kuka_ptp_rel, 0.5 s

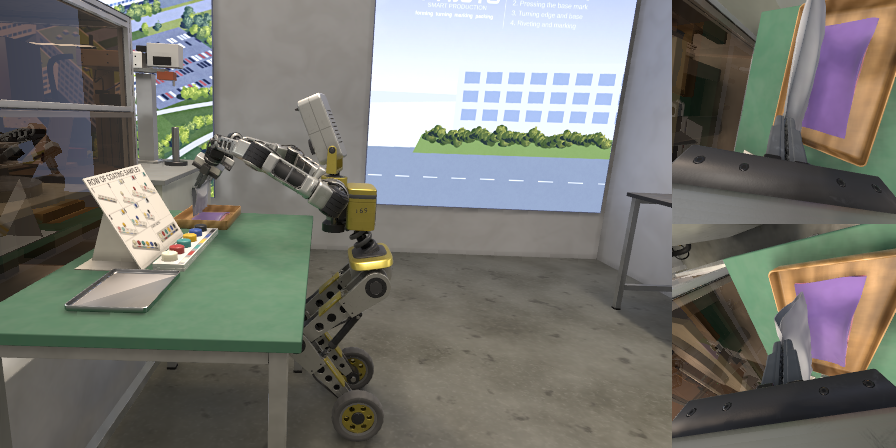R joints 119 51 -103 77 -71 70 -69, 587 -274 174, 48 29 -83, -86 -1 -51, 2. L joints 120 4 -105 64 106 -62 -34, 585 -66 175, 49 -30 -82, -86 -1 -51, 2. Torso joints 221. Base. Camera 101 1837 460, -4 -97 -22, -100 3 5

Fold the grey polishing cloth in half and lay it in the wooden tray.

R: PTP_REL {A1 -6.59, A2 -2.62, A3 -0.38, A4 -4.40, A5 -0.88, A6 -5.43, A7 -2.77}
R: GRIP(3.2)
L: PTP_REL {A1 -6.43, A2 -2.04, A3 -1.25, A4 -5.28, A5 -2.80, A6 3.40, A7 -2.65}
L: GRIP(3.6)
